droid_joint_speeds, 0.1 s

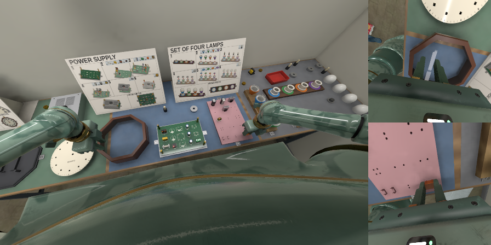R joints 7 73 -46 113 74 -72 60, 274 -394 20, 0 0 -100, 0 -100 0, 21. L joints 40 66 -63 123 90 -98 -6, 328 305 110, -1 1 -100, 100 1 -1, 23. Torso joints 423. Base. Camera 101 -13 628, 44 -9 -89, -21 -98 0

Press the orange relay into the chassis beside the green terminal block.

[0.07, 0.29, 0.07, 0.34, 0.25, -0.14, 0.17, 0.91, 0.00, 0.00, 0.00, 0.00, 0.00, 0.00, 0.00, 0.79, 0.000, 0.000, 0.000, 0.00]
